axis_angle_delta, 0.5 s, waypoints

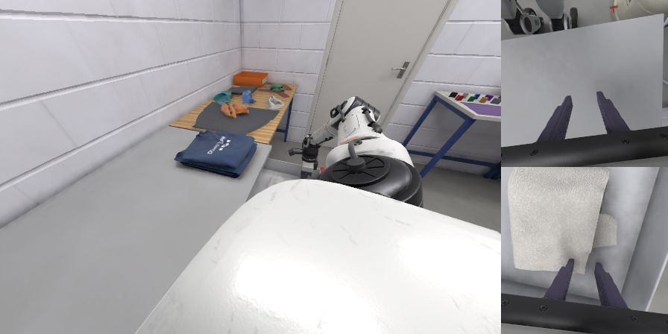R 158 -734 700, -2 7 -100, 18 -98 -7, 42. L 399 286 969, 0 0 -100, -14 99 0, 50. Base. Head -62 40. Camera 110 -75 1337, 36 -68 -64, -88 -47 0

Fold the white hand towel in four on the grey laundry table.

right position: 0.0 0.5 -0.1; rotation: 0.86 0.12 -0.50 0.1; gripper: 2.8
left position: 0.0 0.0 0.0
base: 0.0 0.0 0.0
